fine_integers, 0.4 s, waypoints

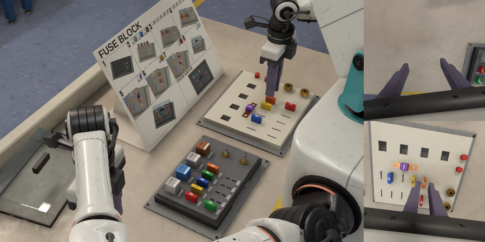R 415 -342 50, 0 1 -100, 13 -99 -1, 20. L 391 334 146, 0 -1 -100, 32 -95 0, 80. Base. Camera -100 726 953, 46 -59 -66, -79 -62 0
41532,-34165,4956,-31288,-1987,40,1975,39135,33423,14600,30956,5039,-33,8027,0,0,0

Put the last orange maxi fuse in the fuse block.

41551,-34117,1835,-31314,-1965,-14,1975,39111,33436,14584,30959,5038,-34,8027,1,-1,-2
